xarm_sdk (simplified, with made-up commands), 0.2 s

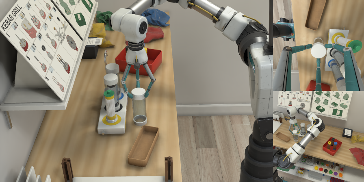R 517 -31 145, 0 0 -100, 90 -43 0, 53, tips 0 -32 199, 28 16 199, -29 17 200. Base. Camera 401 1331 1042, 8 -84 -54, -100 -6 -5
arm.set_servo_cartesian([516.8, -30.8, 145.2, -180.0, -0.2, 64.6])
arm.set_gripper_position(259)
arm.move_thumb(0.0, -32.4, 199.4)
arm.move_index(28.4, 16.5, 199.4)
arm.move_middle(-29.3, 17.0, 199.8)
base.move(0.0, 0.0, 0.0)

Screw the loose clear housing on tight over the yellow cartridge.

arm.set_servo_cartesian([516.9, -30.8, 145.3, -180.0, -0.2, 64.5])
arm.set_gripper_position(182)
arm.move_thumb(0.0, -21.0, 196.8)
arm.move_index(14.9, 8.8, 195.7)
arm.move_middle(-14.7, 8.2, 196.0)
